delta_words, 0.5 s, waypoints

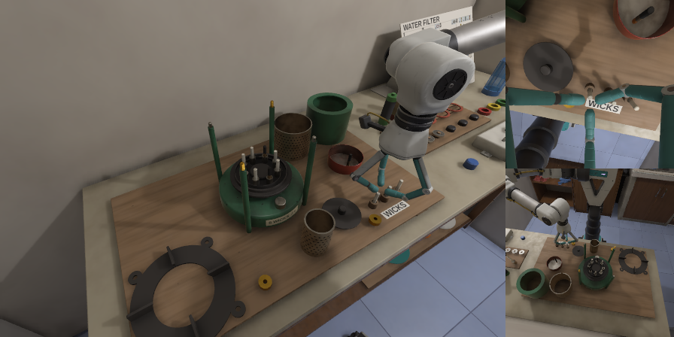R 275 465 382, 0 100 0, 98 0 22, 17, tips 0 -14 167, 13 8 168, -13 8 167. Camera 1322, -3 69 72, 100 5 0

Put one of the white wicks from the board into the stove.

R left 1 down 30 away 1 open 1t500500500i500500500m500500500
